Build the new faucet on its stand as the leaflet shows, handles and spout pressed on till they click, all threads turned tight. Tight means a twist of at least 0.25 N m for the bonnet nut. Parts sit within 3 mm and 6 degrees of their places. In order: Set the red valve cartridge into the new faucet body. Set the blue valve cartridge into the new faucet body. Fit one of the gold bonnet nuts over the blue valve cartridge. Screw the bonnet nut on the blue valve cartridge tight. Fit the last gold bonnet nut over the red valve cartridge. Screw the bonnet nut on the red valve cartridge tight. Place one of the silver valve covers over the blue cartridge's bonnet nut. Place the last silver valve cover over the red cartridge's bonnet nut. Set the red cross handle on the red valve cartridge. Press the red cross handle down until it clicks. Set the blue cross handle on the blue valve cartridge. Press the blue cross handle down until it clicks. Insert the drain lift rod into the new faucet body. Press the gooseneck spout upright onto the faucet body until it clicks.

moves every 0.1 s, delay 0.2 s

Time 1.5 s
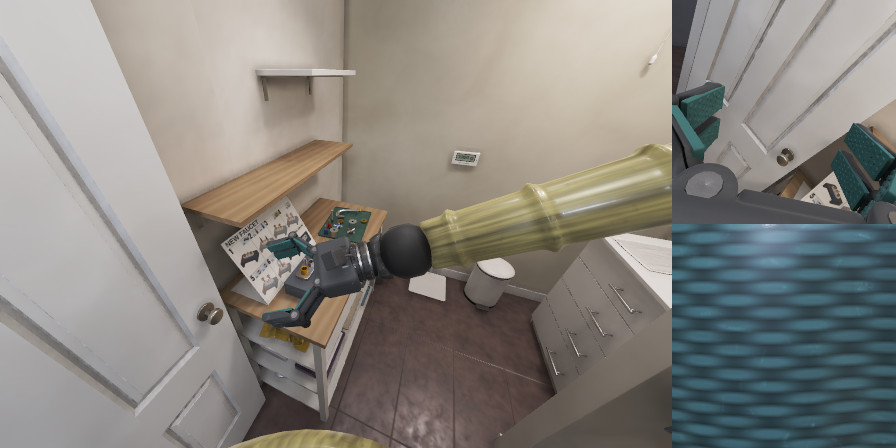C534 R473573314404526495486468594112e621495274 E529534

hold
R502501503499502498500
R507503507496505496500
R511505511494508494500
R515507514492510492500
R517507517491512491500
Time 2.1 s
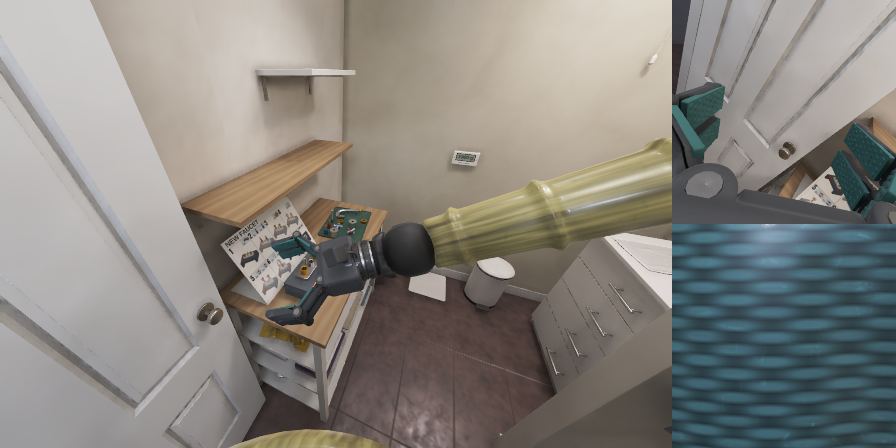C534 R475574317405531500491473596112e619491271 E529534

R517507518491514490500
R518508518491514490500
R518508518491515491500
R518508518492515492500
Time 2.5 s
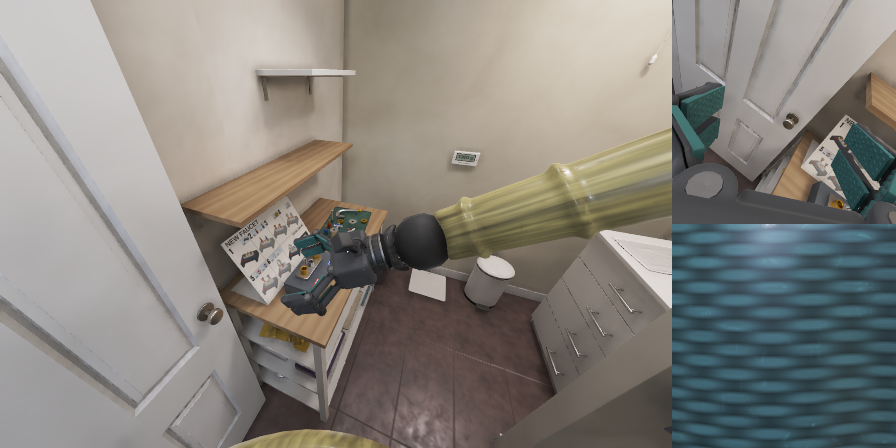C534 R483577324411544512507487599112e611480261 E529534

R518508518492515492500
R518508518493516492500
R518507518493517493500
R518507518493517494500
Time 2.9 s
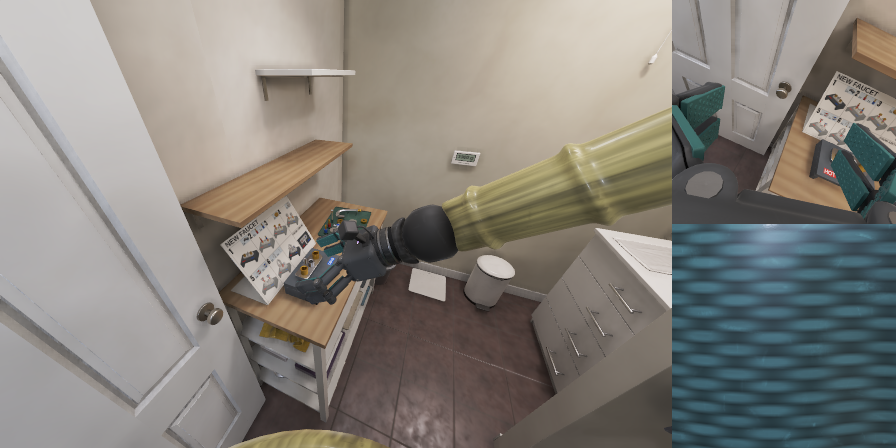C534 R491581332421555526529497596112e602471254 E529534

R519508518494517494500e471484489
R518508518494517494500e470485490
R517508517494517494500e471487492
R518508517495518494500e471489494
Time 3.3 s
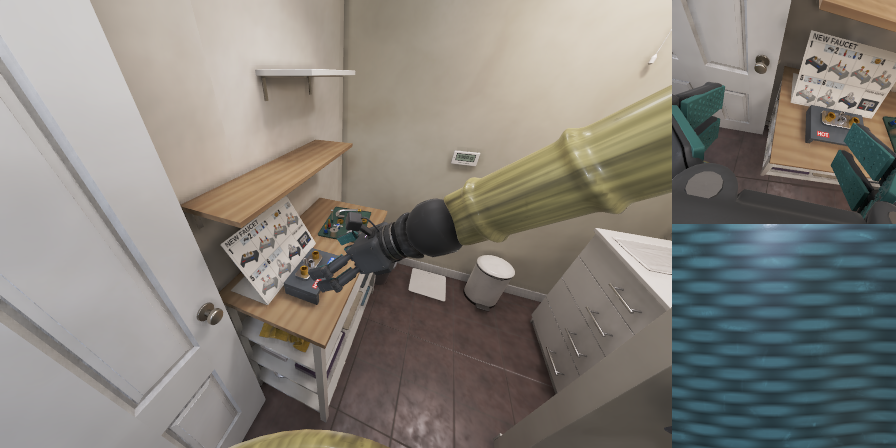C534 R499584340434564538552503585112e591465249 E529534

R519507518495518495500e472490496
R519507518496518495500e475493498
R518508518497518496500e484497502
R518508518497518496500e503504507
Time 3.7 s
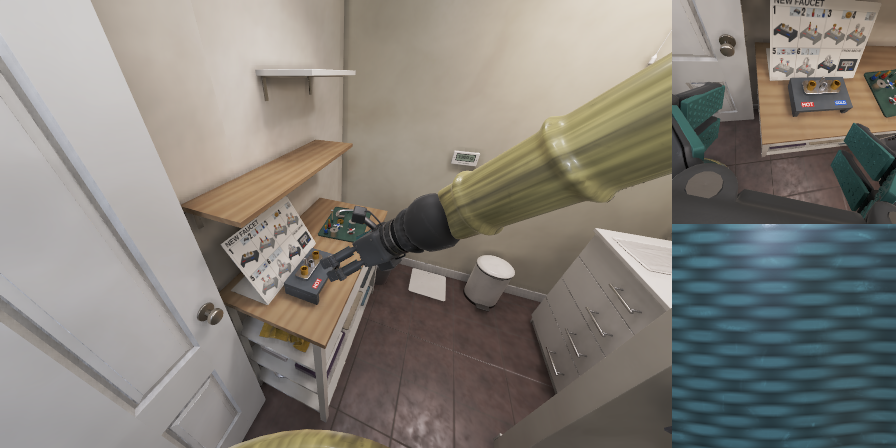C534 R507587347450572548573505568112e579461248 E529534

R519507518497518496500e530514515
R520507518499519497500e539518519
R520508516499519497500e528516519
R517505518500518498500e513511516
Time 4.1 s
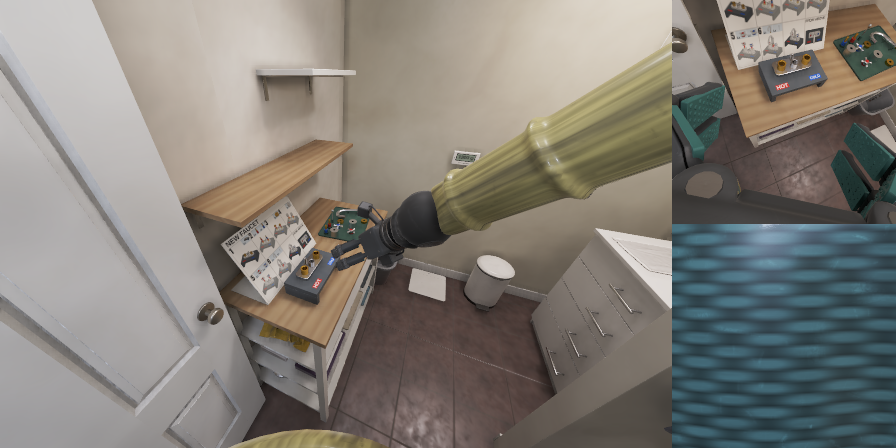C534 R516591355468576556589503546112e586465253 E529534

R515505517500518498500
R514507514500515498500
R511507510501511498500
R506504506501506499500
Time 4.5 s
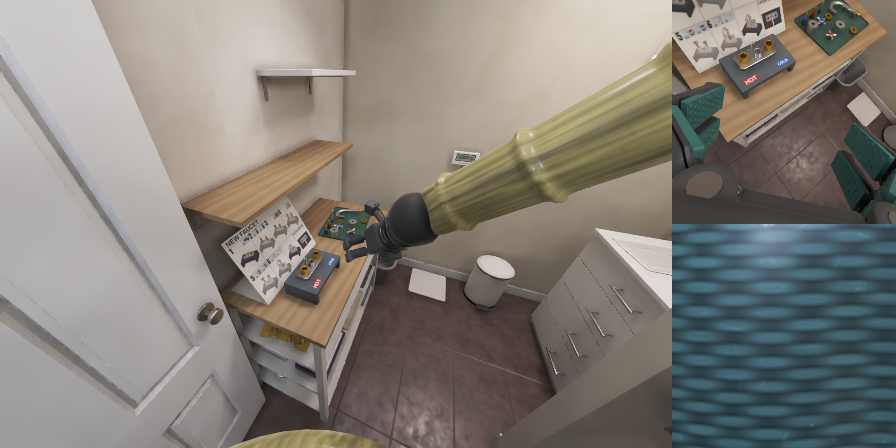C534 R523593362485577562598501522112e590469260 E529534

R502501502
hold
hold
hold
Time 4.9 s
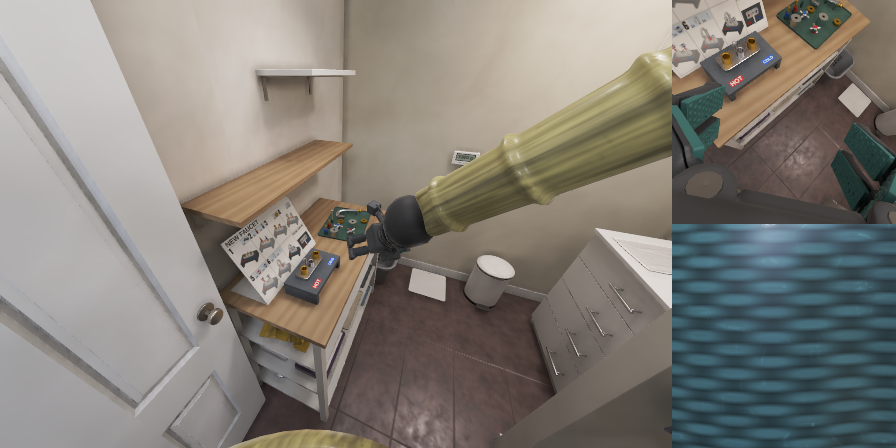C534 R525594364489577563599500517112e589469261 E529534

R499502500
R499507500e498507500
R500514500e498514499
R500521500e500520500
R500525500e503524504
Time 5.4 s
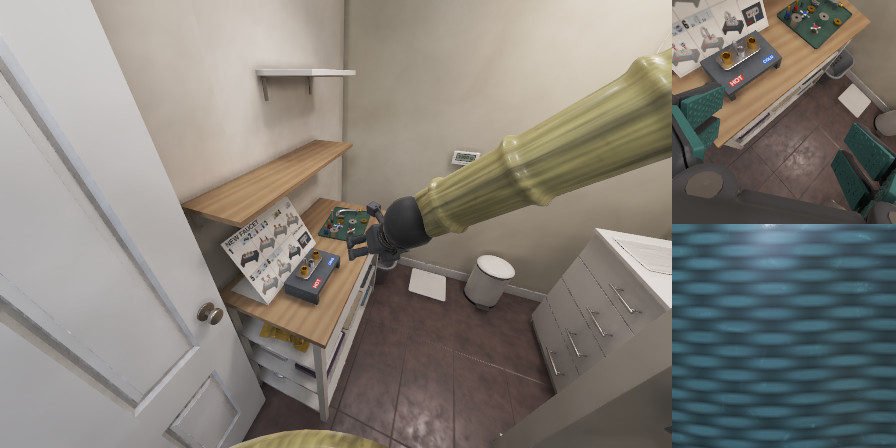C534 R525595364489577563599500517112e589471262 E529534

R500526500e503524504
R500522500e501522501
R499519500e500520499
R499519499e499520499
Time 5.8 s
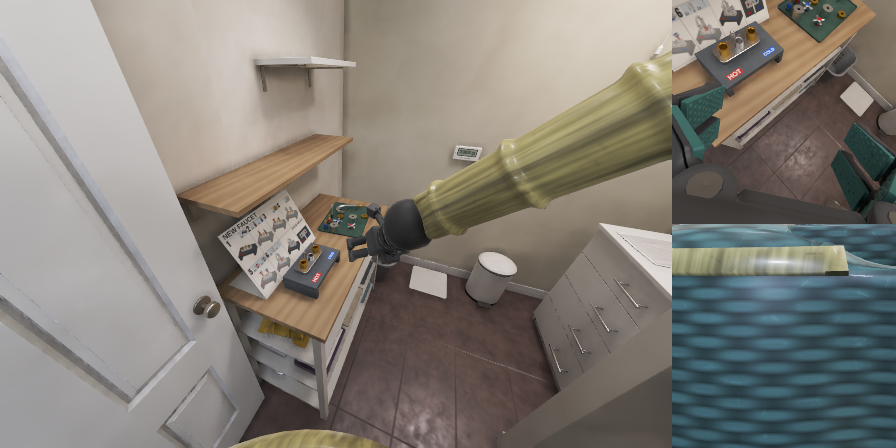C534 R525596364489577563599500517112e590471263 E529534

R500520500e499520500
R500520500e500520500
R500520500e500520500
R499520500e500521500
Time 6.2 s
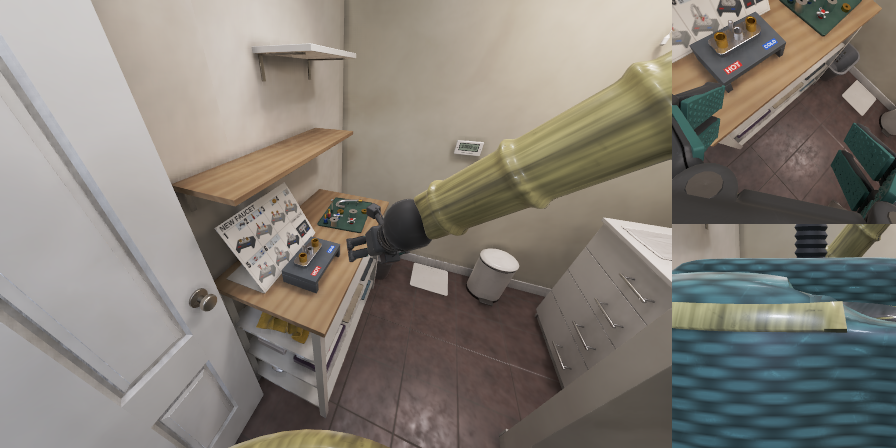C534 R525596364489576564599500517112e590472263 E529534

R499520500e500521500
R500518500e499519498
R500513500e496515494
R500506500e496508495
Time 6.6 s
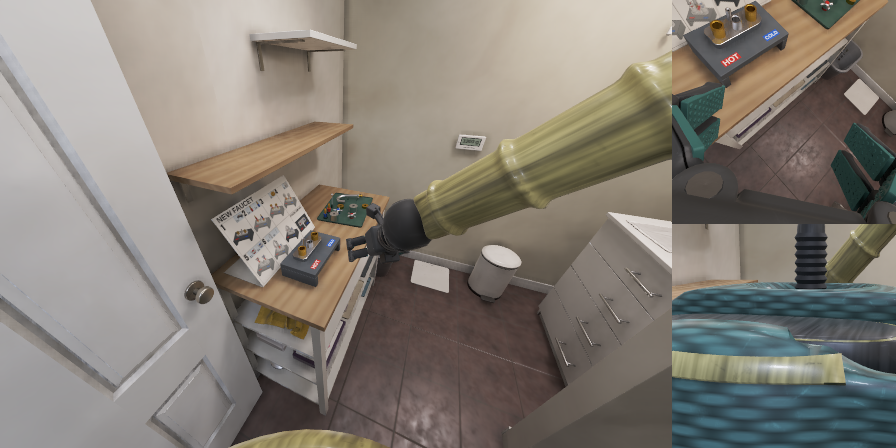C534 R525596364489577563599500517112e590471263 E529534

Re498502498
R500500500
hold
hold
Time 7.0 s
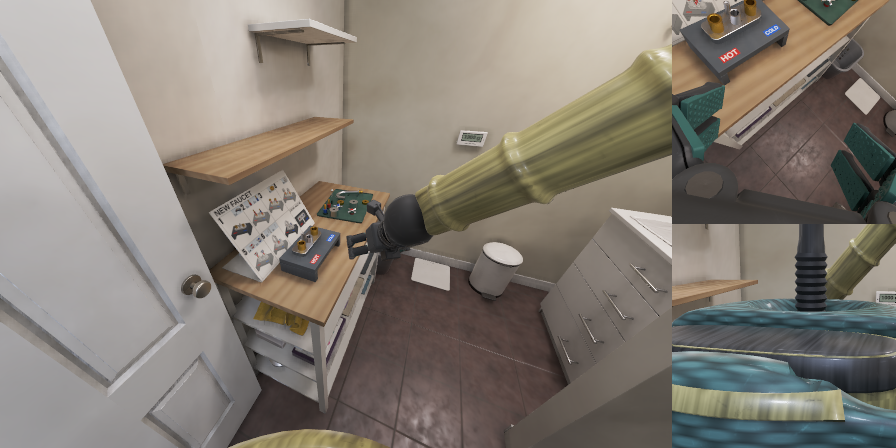C534 R525594364489576564599500517112e589469261 E529534

hold
B500500494
B500500481
R501500500500501500500 B500500464
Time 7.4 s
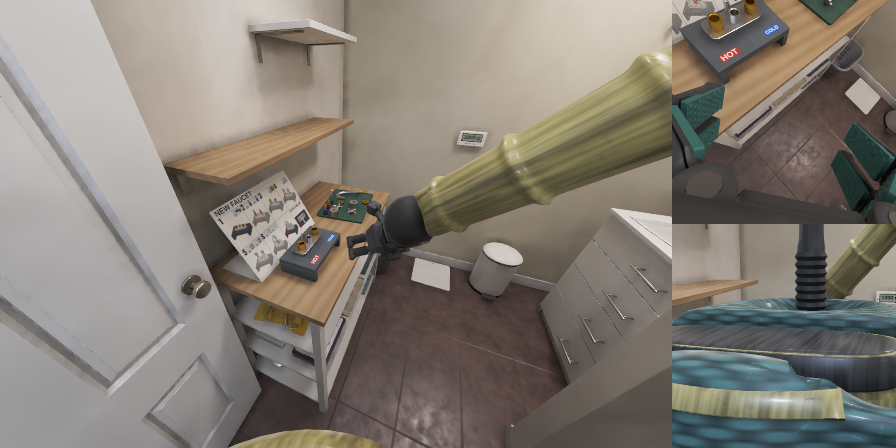C534 R525594364489576564599500517112e589469261 E529534

B500500450
R501499499 B500500439
R501500499 B500500433
B500500430
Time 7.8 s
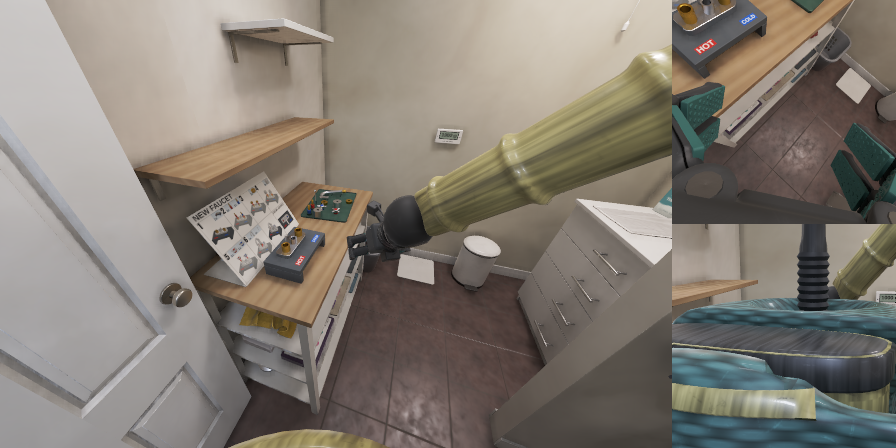C534 R525594364490577564599500516112e590469259 E529534

B500500431
B500500436
B500500446
B500500459
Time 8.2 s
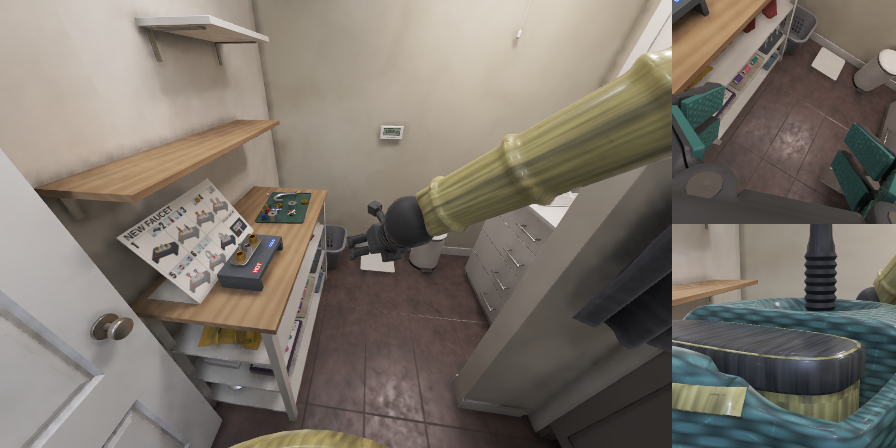C534 R525594363490576564599500516112e590469259 E529534

R498500500 B500500474
hold
R498500501
hold
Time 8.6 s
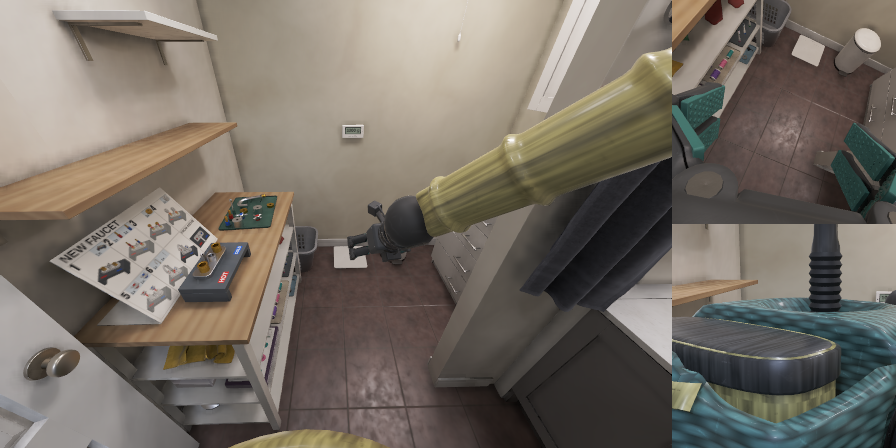C534 R525594363490576564599500516112e589469261 E529534

hold
hold
hold
B505500502
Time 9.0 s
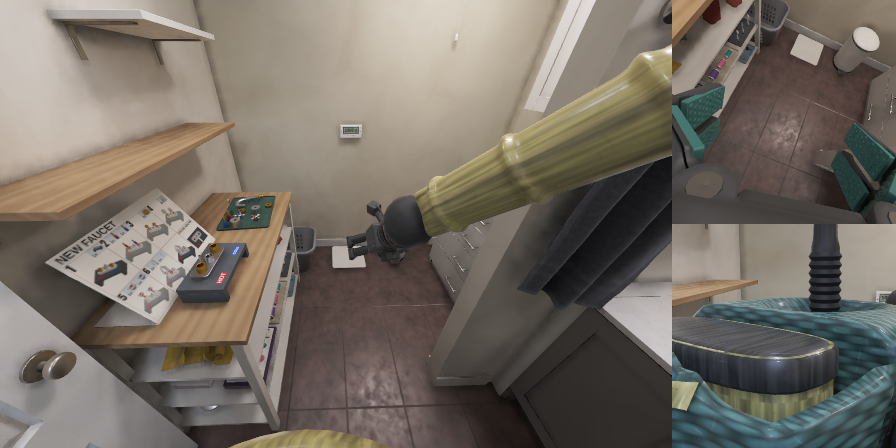C534 R525594364490577564599500516112e589469261 E529534

B512500506
B520500511
B528500516
B535501520
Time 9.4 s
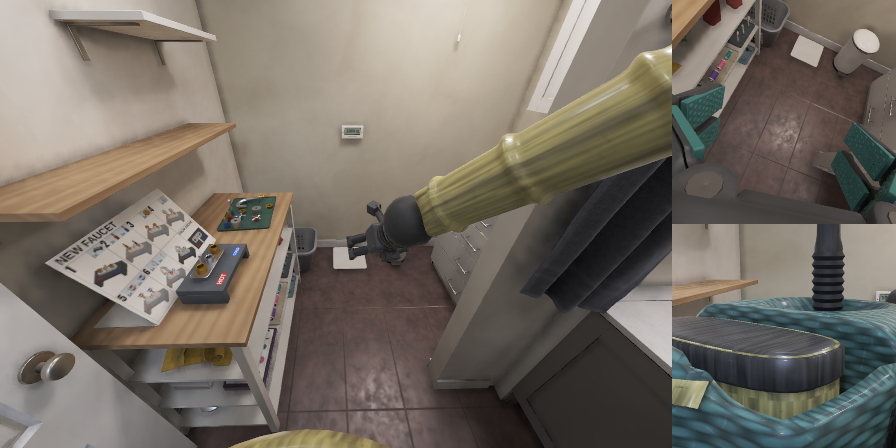C534 R525594364490576564599500516112e588469260 E529534

B542501524
R499501501 B549501525
B555501528
B560502533
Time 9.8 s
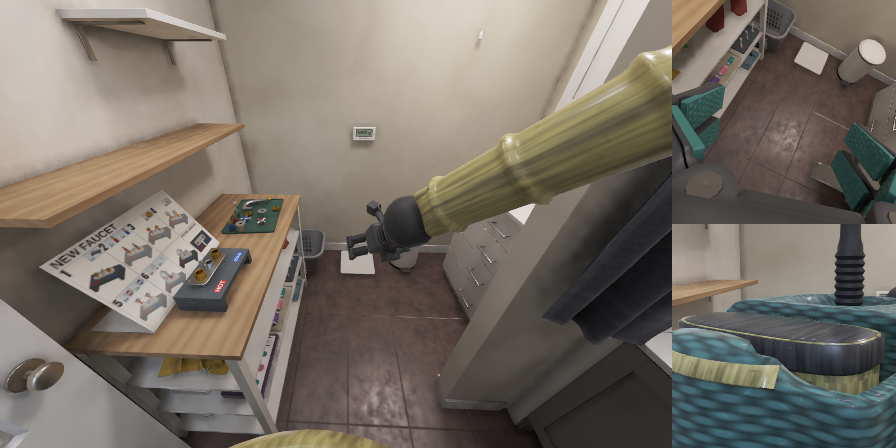C534 R525594364490576564599500516112e589469262 E529534

B564502536
B567502535
B570502537
B572503539
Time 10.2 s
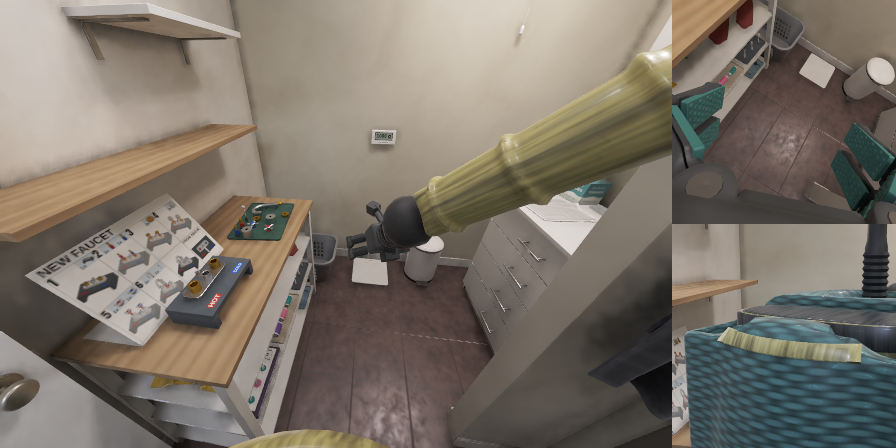C534 R525594363490577564599500516112e589469261 E529534

R499500501 B572503539
B572503537
B571502537
B568502536
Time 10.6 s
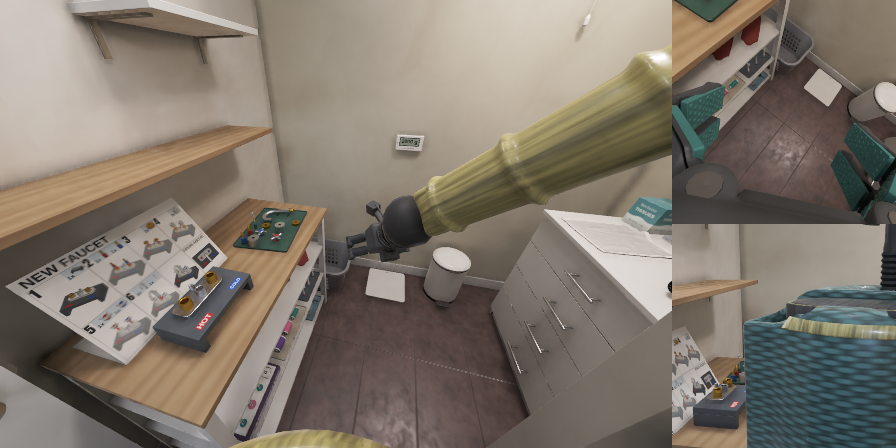C534 R524594363490577564599500516112e588469261 E529534

B565502535
R499500500 B561502533
B556502530
B550502527
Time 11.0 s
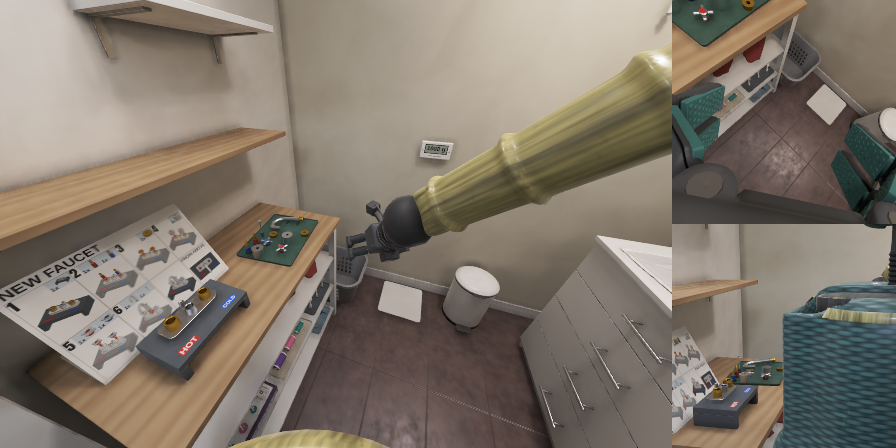C534 R524594363490577563599500516112e588469261 E529534

B544501523
B538501519
B530501516
R500499499 B522501512
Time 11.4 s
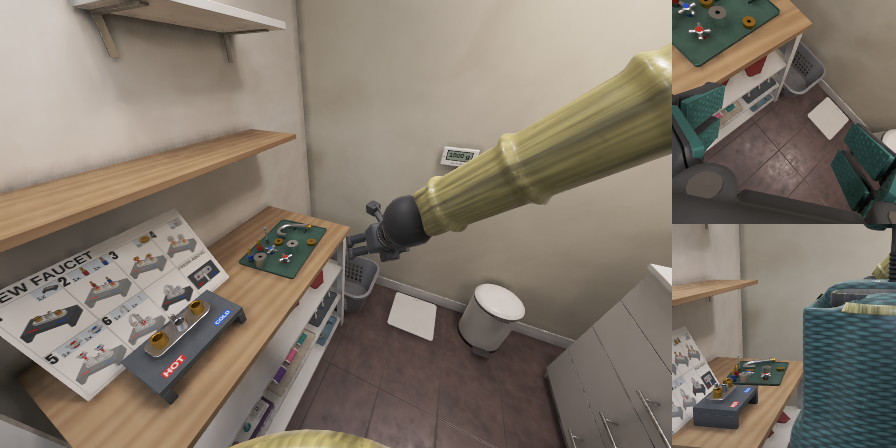C534 R524595363490577563599500516112e587469259 E529534

B514501507
B507500503
B502500505
B499500514
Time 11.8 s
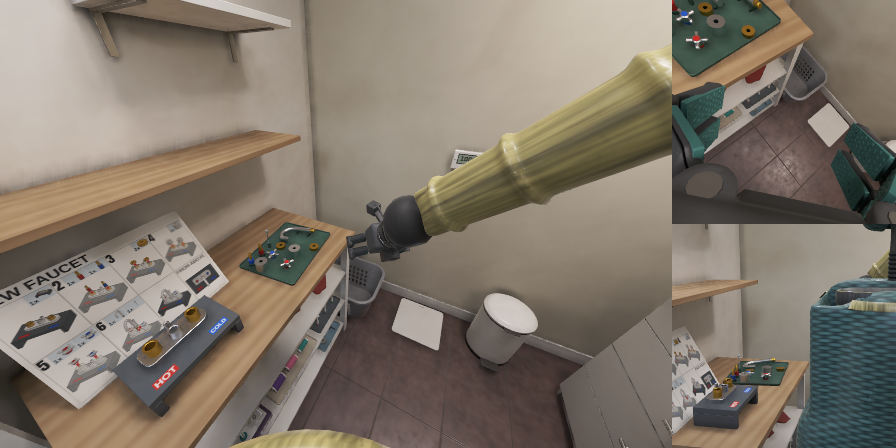C534 R525594363490577563599500516112e588469261 E529534

B499500526
B500500536
B500500545
R499500500 B499500553
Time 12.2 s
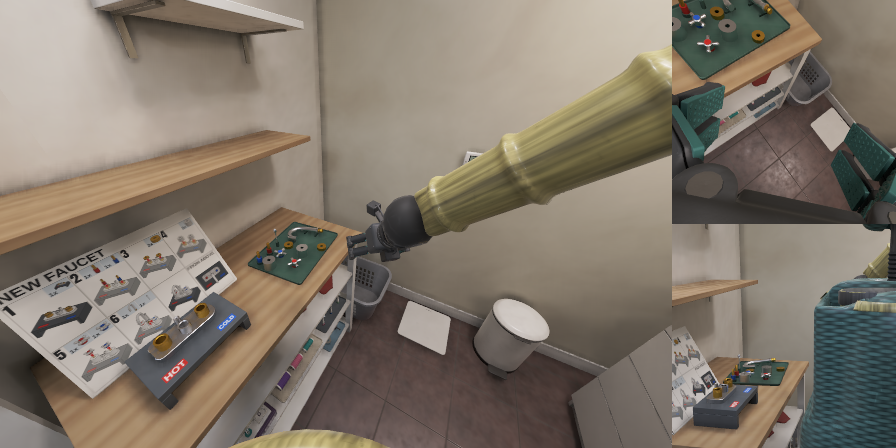C534 R525594364490576564599500516112e589469262 E529534

B499501561
R498500500 B500501567
B500501572
B500501576
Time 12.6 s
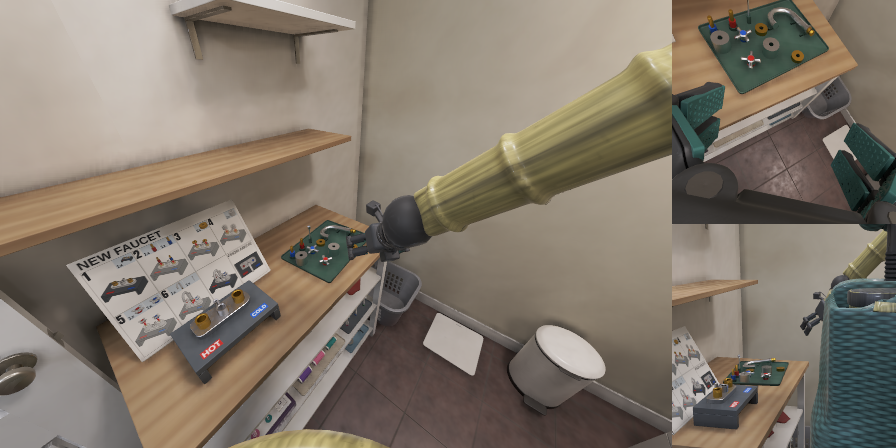C534 R524594364490576564599500516112e588469262 E529534

R499499500 B500501579
B500501581
R499500500 B500501581
B500501579
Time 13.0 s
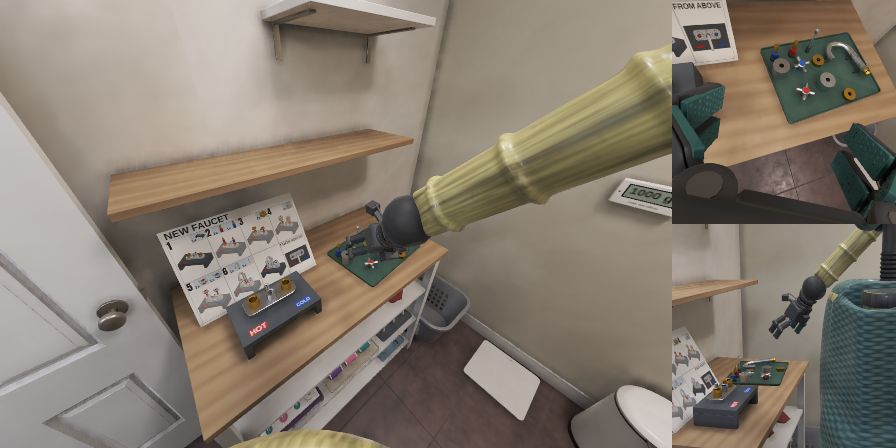C534 R524594364490577564599500516112e588469262 E529534

B499501576
B499501572
B499501566
B500501559
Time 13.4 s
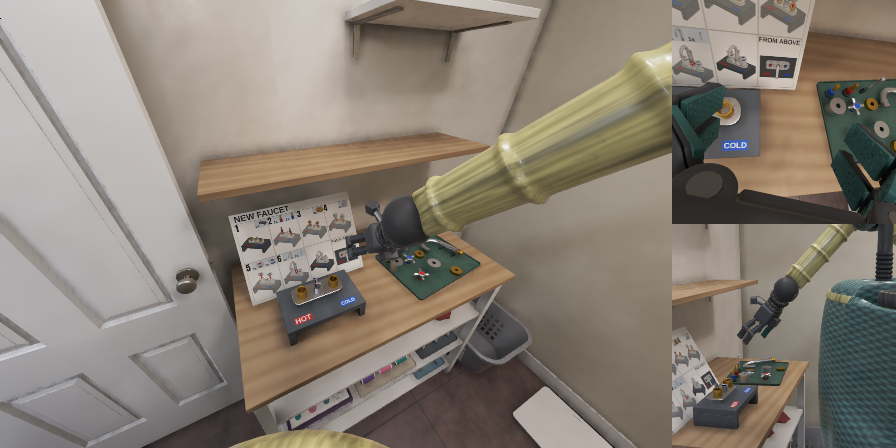C534 R524594364490577563599500516112e588469262 E529534

R501500500 B500501551
B499501542
R501499499 B499501532
B500501523
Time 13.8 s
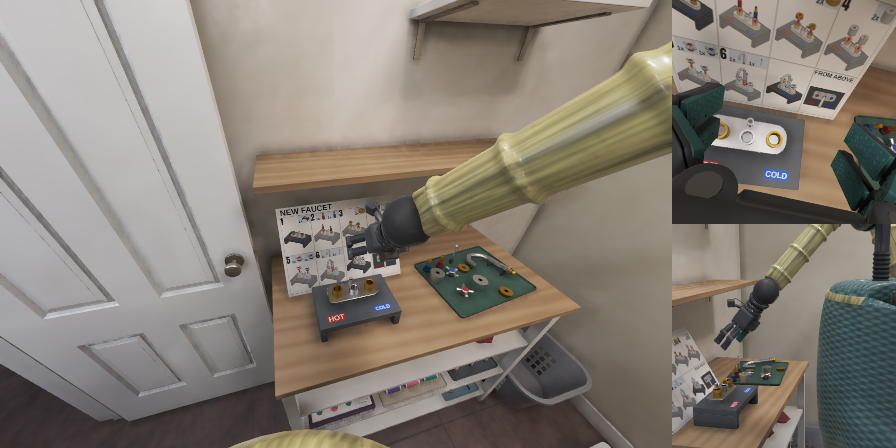C534 R524595364490577563599500516112e589469260 E529534

B500501512
R502501500
hold
hold
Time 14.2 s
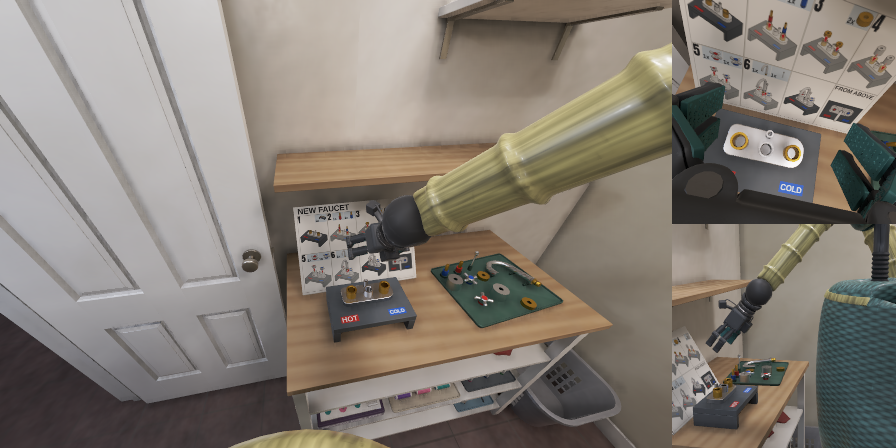C534 R525595363490577563599500516112e589469261 E529534

hold
R499500501
hold
hold
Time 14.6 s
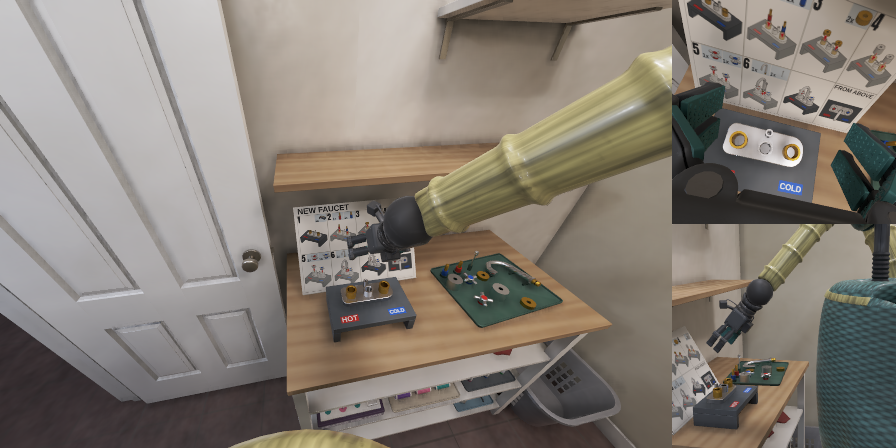C534 R525595363490577564599500516112e589469261 E529534

hold
B500500500 E498501
E481509
E453522
E424536
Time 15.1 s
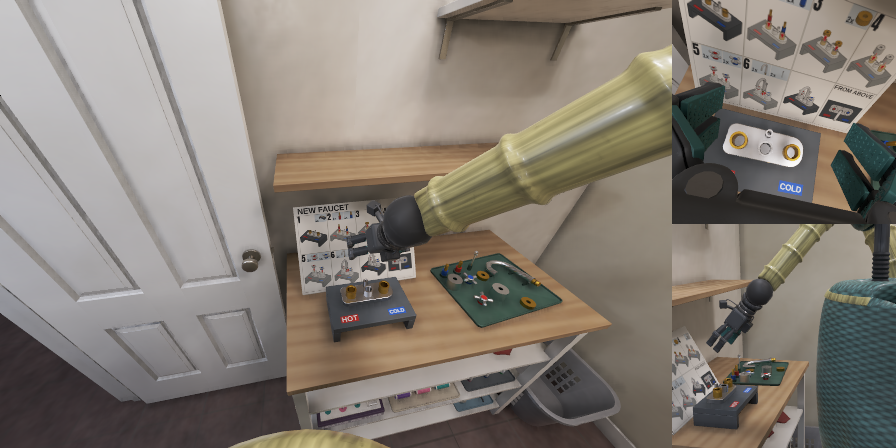C534 R524594364489577563599500516112e588469262 E528534

E410542
E418538
E445525
hold
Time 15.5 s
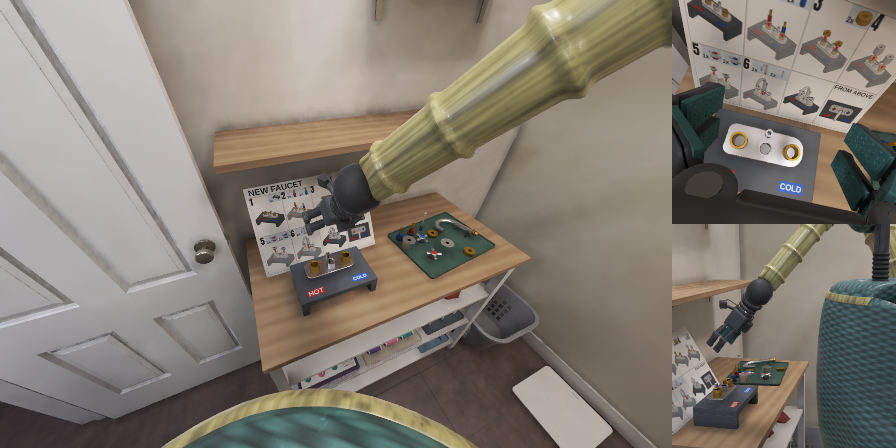C541 R489592366474577559591500541112e577466284 E514541

hold
hold
hold
hold
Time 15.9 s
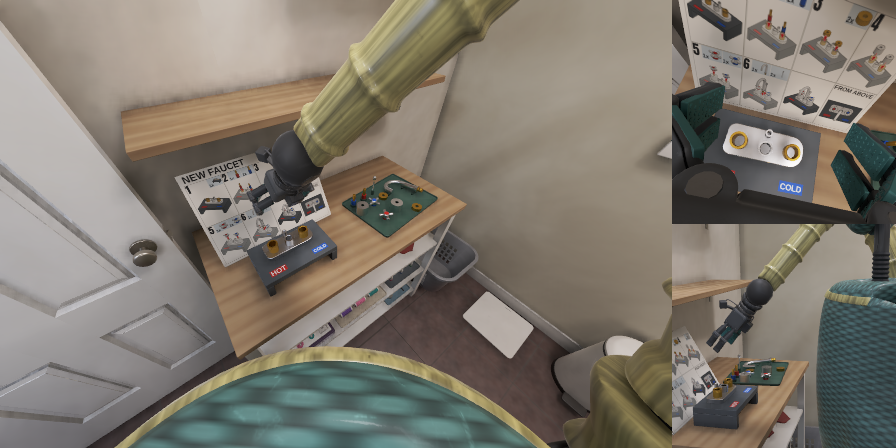C546 R463590363463577553582500557112e565465298 E503546

hold
R508505509500502500460
R517510519500504500460
R526515529500505500460
R531517535500506500460
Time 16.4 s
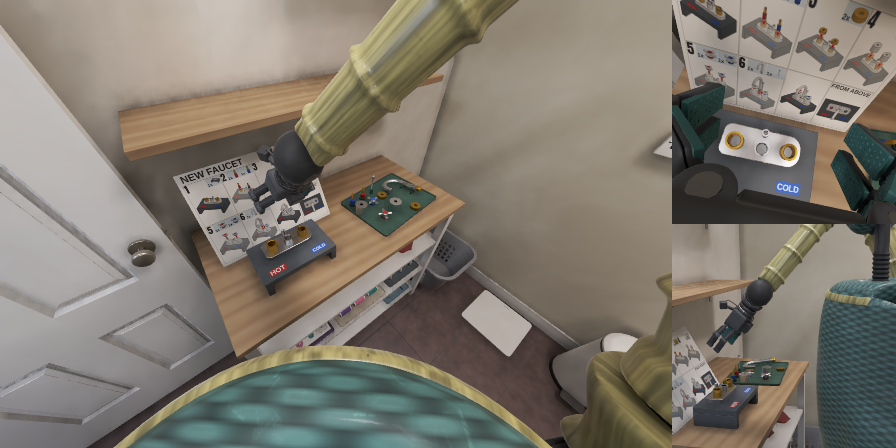C546 R466592367465577554584500555098e567466301 E503546

R533519537500507500460
R534519538500507499472
R534519538500507499500e512516517
R534519538500508500500e513516517
